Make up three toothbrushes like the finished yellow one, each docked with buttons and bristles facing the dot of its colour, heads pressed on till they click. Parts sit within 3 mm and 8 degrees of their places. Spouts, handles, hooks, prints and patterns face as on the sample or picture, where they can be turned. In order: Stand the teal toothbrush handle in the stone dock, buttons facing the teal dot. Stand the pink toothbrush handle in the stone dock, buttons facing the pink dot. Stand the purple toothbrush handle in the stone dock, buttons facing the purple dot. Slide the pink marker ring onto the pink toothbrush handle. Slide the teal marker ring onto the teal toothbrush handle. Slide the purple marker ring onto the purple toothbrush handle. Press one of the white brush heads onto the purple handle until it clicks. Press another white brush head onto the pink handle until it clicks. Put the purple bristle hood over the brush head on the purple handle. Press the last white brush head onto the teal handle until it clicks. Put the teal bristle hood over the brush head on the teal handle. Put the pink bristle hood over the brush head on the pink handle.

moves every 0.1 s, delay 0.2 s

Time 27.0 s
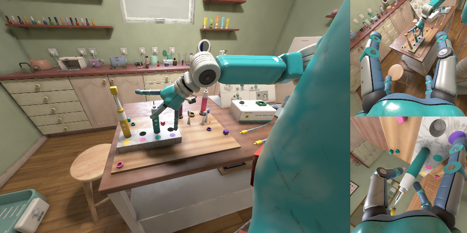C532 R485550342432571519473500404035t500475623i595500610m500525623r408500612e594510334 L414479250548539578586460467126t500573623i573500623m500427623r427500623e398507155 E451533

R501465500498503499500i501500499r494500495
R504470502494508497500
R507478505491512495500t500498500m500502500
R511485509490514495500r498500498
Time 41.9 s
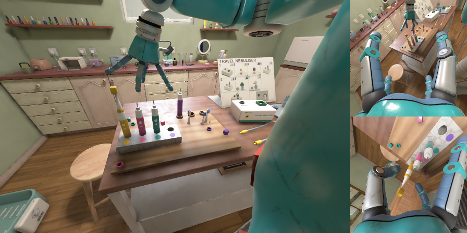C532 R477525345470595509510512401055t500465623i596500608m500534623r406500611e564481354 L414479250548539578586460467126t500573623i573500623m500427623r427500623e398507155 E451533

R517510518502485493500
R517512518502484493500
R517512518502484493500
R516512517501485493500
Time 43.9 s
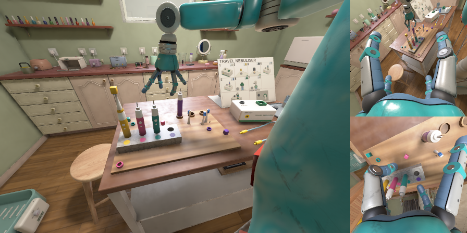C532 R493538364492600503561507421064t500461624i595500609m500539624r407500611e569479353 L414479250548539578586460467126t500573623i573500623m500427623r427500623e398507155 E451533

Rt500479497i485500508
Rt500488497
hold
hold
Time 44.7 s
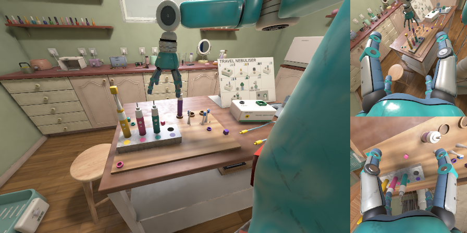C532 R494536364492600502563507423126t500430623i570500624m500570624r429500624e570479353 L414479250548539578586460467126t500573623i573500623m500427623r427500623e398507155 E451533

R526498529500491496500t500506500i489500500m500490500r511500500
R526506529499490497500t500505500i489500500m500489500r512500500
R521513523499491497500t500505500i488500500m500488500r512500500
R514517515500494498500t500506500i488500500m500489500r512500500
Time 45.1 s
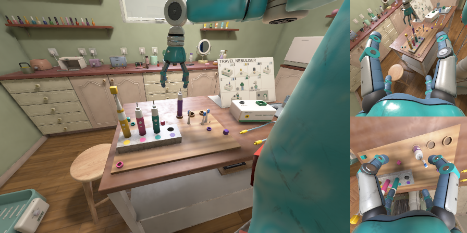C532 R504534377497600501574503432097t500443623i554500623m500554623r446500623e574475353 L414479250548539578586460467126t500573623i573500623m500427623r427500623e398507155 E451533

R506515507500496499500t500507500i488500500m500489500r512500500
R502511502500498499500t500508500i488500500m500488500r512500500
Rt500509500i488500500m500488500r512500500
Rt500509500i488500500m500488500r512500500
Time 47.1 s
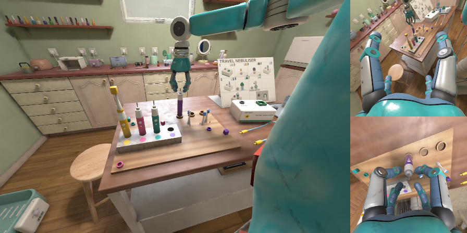C532 R508543381500600500559500419040t500473623i526500623m500527623r473500623e574479352 L414479250548539578586460467126t500573623i573500623m500427623r427500623e398507155 E451533

R501504500501517500500
R501512500501511500500
R501521499500504500500
R501520500500500500500
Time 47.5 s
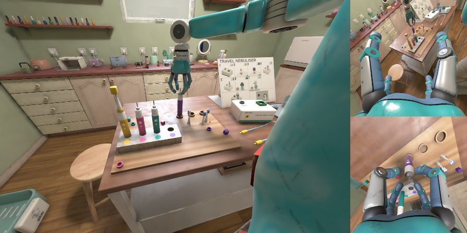C532 R508546381500600501538501408040t500473623i526500623m500527623r473500623e574481352 L414479250548539578586460467126t500573623i573500623m500427623r427500623e398507155 E451533

R501514500500498500500t500504500i496500500m500496500r503500500
R501507499t500505500m500495500r504500500
R500501499500500500500t500505500i495500500
Rt500505500i495500500m500495500r504500500
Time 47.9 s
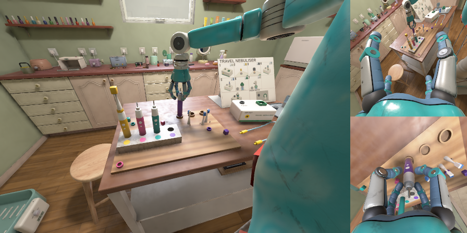C532 R508554381500600501539501408035t500476623i524500623m500524623r475500623e573484352 L414479250548539578586460467126t500573623i573500623m500427623r427500623e398507155 E451533

R500498500500501500500t500505500i495500500m500495500r504500500
Rt500505500i495500500m500495500r504500500
R501499499500501500500t500505500i495500500m500495500r504500500
Rt500505500i495500500m500495500r504500500
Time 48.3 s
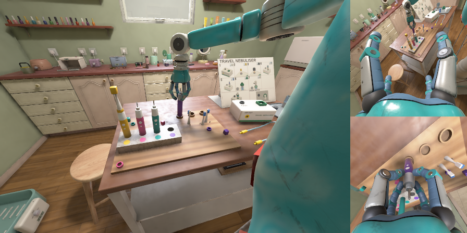C532 R508553381500600501538501407024t500482623i519500623m500519623r479500623e573484352 L414479250548539578586460467126t500573623i573500623m500427623r427500623e398507155 E451533

Rt500501500i497500500m500499500r504500500
Rt500500499i500500499m500500499r505500500
Rt500505498i494500498m500494498r504500499
Rt500511495i486500493m500485493r512500494
Rt500514494i481500491m500481491r515500492
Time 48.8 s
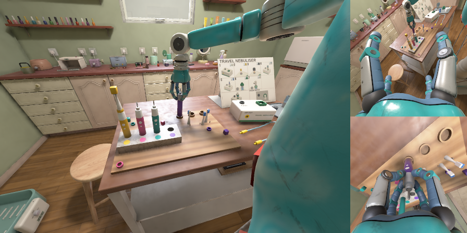C532 R508553381500600501537501407022t500483624i517500624m500518624r483500624e573484352 L414479250548539578586460467126t500573623i573500623m500427623r427500623e398507155 E451533

R500495500r515500492
R500487500i483500491
R500483499500503500500
R500484499500508500500
R500486498500512500500t500514493i481500490m500480490r517500491e501492501
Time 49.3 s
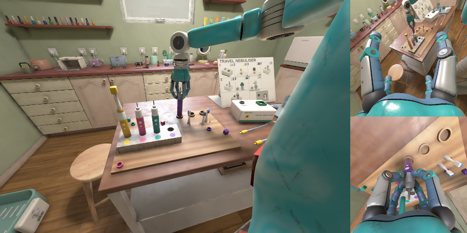C532 R508550381500600501537500407018t500485623i516500623m500517623r484500623e573483352 L414479250548539578586460467126t500573623i573500623m500427623r427500623e398507155 E451533

R500488497500515500500t500515492i479500488m500478488r519500489e501491501
R499490495500517500500t500517490i477500486m500476486r521500487e502495500
R499491493500518500500
R499492493500518500500t500516491
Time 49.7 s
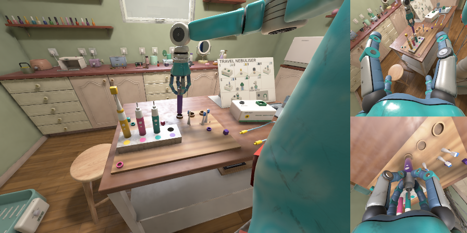C532 R508546381500600500521500402018t500485623i515500623m500517623r484500623e573480352 L414479250548539578586460467126t500573623i573500623m500427623r427500623e398507155 E451533

R499492493500518500500
R498493492500518500500
R498494491500518500500
R498494491500518500500
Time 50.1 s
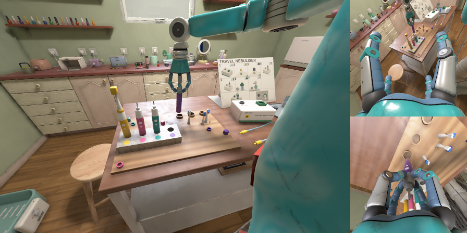C532 R507543377500600500490500400018t500485623i515500623m500517623r484500622e574479352 L414479250548539578586460467126t500573623i573500623m500427623r427500623e398507155 E451533

R498494491500518500500
R498495491500518500500
R498495490500518500500
R498495490500517500500
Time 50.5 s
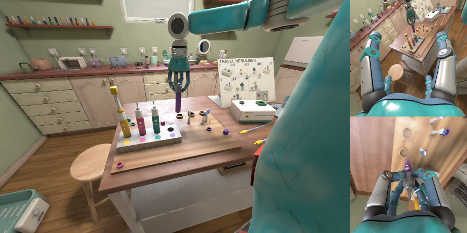C532 R505541374500600500463500407018t500485623i515500623m500517623r484500622e575479352 L414479250548539578586460467126t500573623i573500623m500427623r427500623e398507155 E451533

R498496491500517500500
R498496491500518500500
R498496490500518500500
R498496490500518500500
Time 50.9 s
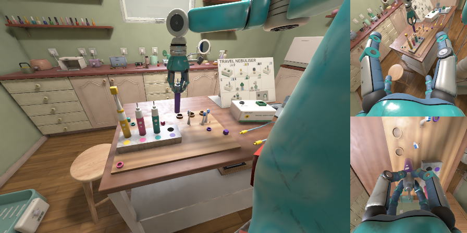C532 R504540370500600500440500420018t500485623i515500623m500517623r484500622e575479352 L414479250548539578586460467126t500573623i573500623m500427623r427500623e398507155 E451533

R497496490500518500500
R497496490500518500500
R498497490500518500500
R498497491500518500500
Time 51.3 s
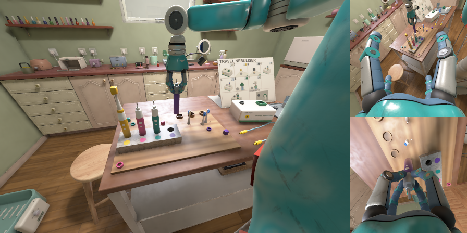C532 R503539365500600500420500440018t500485623i515500623m500517623r484500622e574480352 L414479250548539578586460467126t500573623i573500623m500427623r427500623e398507155 E451533

R498497490500518500500m501476486
R498497490500517500500m501476486
R498497490500518500500m501476486
R498497491500518500500m501476486
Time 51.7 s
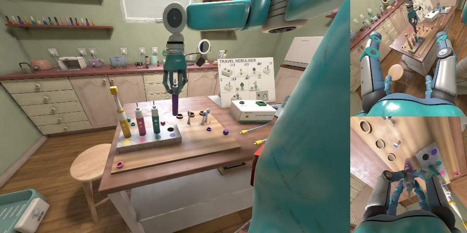C532 R502538361500600500407500464018t500485623i515500623m500517623r484500622e574480352 L414479250548539578586460467126t500573623i573500623m500427623r427500623e398507155 E451533

R497497491500518500500m501477486
R497497490500518500500m501477486
R497498490500518500500m502477486
R498498490500518500500m502477486
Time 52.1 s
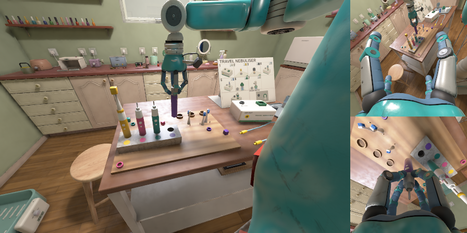C532 R501537357500600500400500491018t500485623i515500623m500517623r484500622e573481352 L414479250548539578586460467126t500573623i573500623m500427623r427500623e398507155 E451533

R498498490500518500500m502477487
R498499490500518500500m502477487
R498500490500517500500m502477487e498499501
R498500490500517500500m502477486e498499501
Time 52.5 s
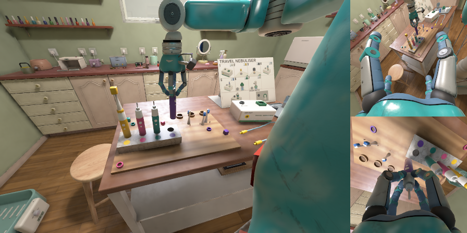C532 R500537353500600500402500519017t500485623i515500623m500517623r484500622e572483352 L414479250548539578586460467126t500573623i573500623m500427623r427500623e398507155 E451533

R498500490500518500500m502477486e498503500
R498502490500518500500m502477487
R498503491500518500500m502477487
R499504493500518500500m502477487
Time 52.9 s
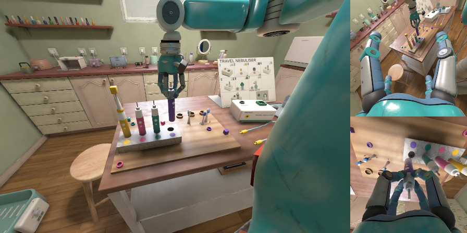C532 R498538349500600500410500544017t500485623i515500623m500517623r484500622e571483352 L414479250548539578586460467126t500573623i573500623m500427623r427500623e398507155 E451533

R499504495500516500500m502477486
R499504496500513500500m502477486
R500504497500511500500m502477487
R501504498500508500500m502477487
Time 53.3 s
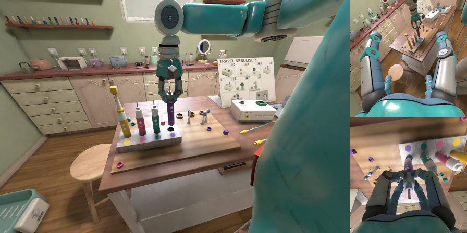C532 R498540346500600500423500564017t500485623i515500623m500517623r484500622e570485352 L414479250548539578586460467126t500573623i573500623m500427623r427500623e398507155 E451533

R501504499501505500500m502477487
R500503499m502477486
R500501499500501500500m502477486
Rm502477487
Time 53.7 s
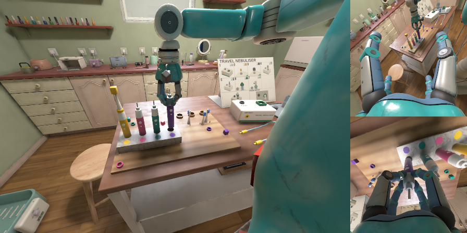C532 R498543346500600500432500573017t500485623i515500623m500517623r484500622e570487352 L414479250548539578586460467126t500573623i573500623m500427623r427500623e398507155 E451533

Rm502477487
Rm502477487
Rm502477487
Rm502477487
Rt501516491m503477487
Rt501516491m503477487
Rt501516491m503477487
Rt501516491m503477487
R501499500500500501500t501516491m503477487
R501502499499501502500t501516491m503477487
R501503499499501502500t501516491m503477487
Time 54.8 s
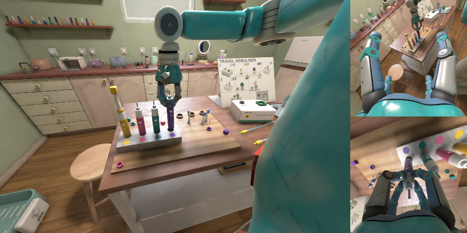C532 R497543346500600500432500574017t500485623i515500623m500517623r484500622e570487352 L414479250548539578586460467126t500573623i573500623m500427623r427500623e398507155 E451533

R501502499t501516491m503477487
Rt501516491m503477487
R500500499t501516491m503477487
R500501500t501516491i477501486m503477487r521501487
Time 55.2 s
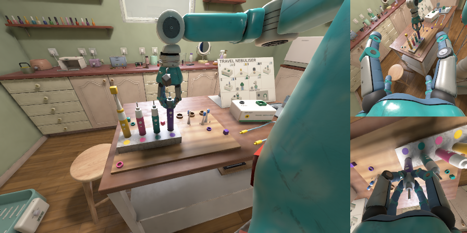C532 R498545346498600499433499574017t500485623i515500623m500517623r484500622e571488351 L414479250548539578586460467126t500573623i573500623m500427623r427500623e398507155 E451533

R501501500t501516491i477501486m503477487r521501487
R501501499t501516491i477501486m503477487r521501487
R500502499t501516491i477501486m503477487r521501487
R500503499t501516491i477501486m503477487r521501487
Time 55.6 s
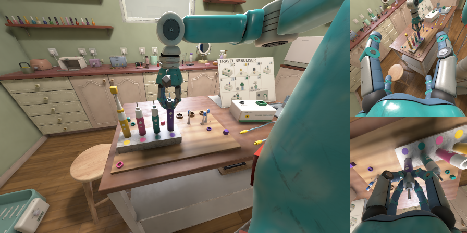C532 R498546346498600499433499574017t500485623i515500623m500517623r484500622e571488351 L414479250548539578586460467126t500573623i573500623m500427623r427500623e398507155 E451533

R501504500t501516491i477501486m503477487r521501487
R501504500t501516491i477501486m503477487r521501487
R501504499t501516491i477501486m503477487r521501487
R500504499t501516491i477501486m503477487r521501487
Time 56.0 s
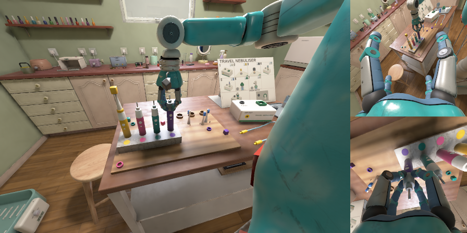C532 R498548346498600499433499574017t500485623i515500623m500517623r484500622e571490351 L414479250548539578586460467126t500573623i573500623m500427623r427500623e398507155 E451533

R500504500t501516491i477501486m503477487r521501487
R501504500i477501486m503477487
Ri477501486m503477487
Rt501516492i477501486m503477487
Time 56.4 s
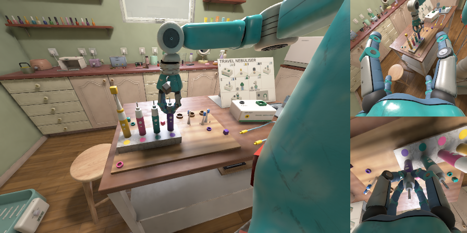C532 R497550345498600499433499574017t500485623i515500623m500517623r484500622e571491351 L414479250548539578586460467126t500573623i573500623m500427623r427500623e398507155 E451533

Rt501516492i477501486m504477487
Ri477501486m504477487r521501488
Rt501516491i477501486m504477487r520501488
Rt501516491i477501486m504477487r520501488
Rt501516491i476501486m504477487r520501488
Rt501516491i476501486m504477487r520501488
R500499500t501511495i484500492m503484493r514500493
Rt500503499i496500499m501496499r504500499
Rt500499500i501500500m500501500r499500500
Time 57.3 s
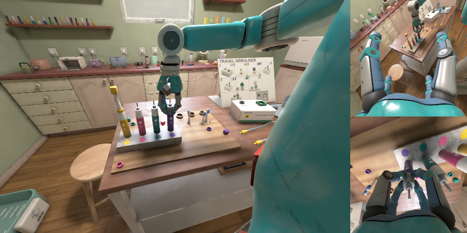C532 R498551346498600499433499574018t500485623i515500623m500517623r484500622e571491351 L414479250548539578586460467126t500573623i573500623m500427623r427500623e398507155 E451533

Rt500498500i502500500m500502500r498500500
Rt500497499i503500499m500503499r497500499
Rt500494499i505500499m500505499r495500499
Rt500491499i508500499m500507499r492500500
Rt500494500i506500500m500505500r495500501
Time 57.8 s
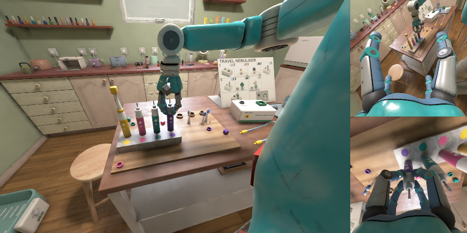C532 R498551346498600499433499574024t500482623i518500623m500519623r481500623e571491351 L414479250548539578586460467126t500573623i573500623m500427623r427500623e398507155 E451533

hold
hold
R500496499
R500489499
R501480500
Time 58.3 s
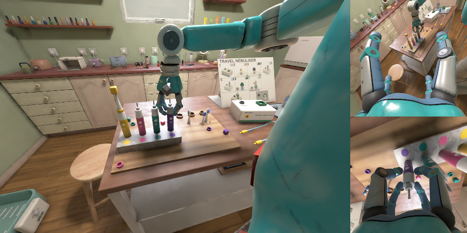C532 R498551346498600499433499574036t500475623i524500623m500525623r475500623e571491351 L414479250548539578586460467126t500573623i573500623m500427623r427500623e398507155 E451533

R501469500
R499462496500498500500
R494460486500494500500
R490470475500491500500t500501500i499500500m500499500r502500500
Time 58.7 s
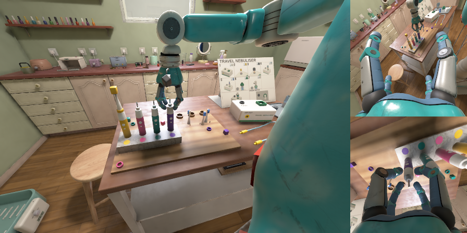C532 R497541345498600499433499574036t500475623i525500623m500525623r475500623e571485352 L414479250548539578586460467126t500573623i573500623m500427623r427500623e398507155 E451533

R485494464501489500500t500505498i493500498m500493498r508500497
R481517459501489500500t500501500i499500500m500499500r502500500
R477527460500489500500t500505498i493500497m500493497r507500497
R473529464500489500500t500499501i501500501m500500501r499500501
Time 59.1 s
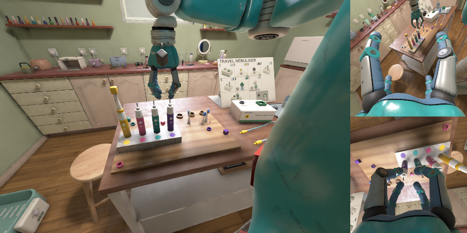C532 R492534333498600500423498564031t500478622i522500622m500522622r479500622e561488353 L414479250548539578586461467126t500573623i573500623m500427623r427500623e398507155 E451533

R469530468500489499500i502500501m500501501r498500501
R466530474500489500500i503500502m500503502
R462529478501489500500
R461528482501489500500
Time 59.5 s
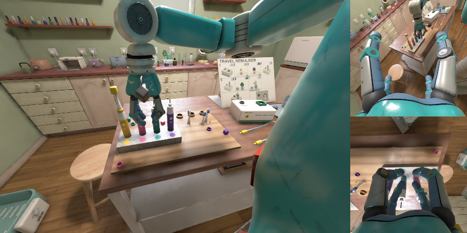C532 R481545319499600500414499552029t500478623i521500622m500521622r480500622e548497350 L414479250548539578586460467126t500573623i573500623m500427623r427500623e398507155 E451533

R464528486500490500500r499500500
R470528490500491500500
R479526493500492501500
R488522496500494501500
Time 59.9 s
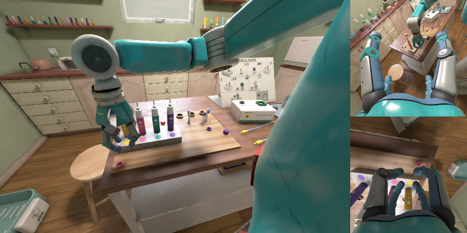C532 R463560311500600500407500536031t500477623i523500623m500522623r478500623e528506340 L414479250548539578586460467126t500573623i573500623m500427623r427500623e398507155 E451533

R496516498
R499511499500499500500
hold
hold
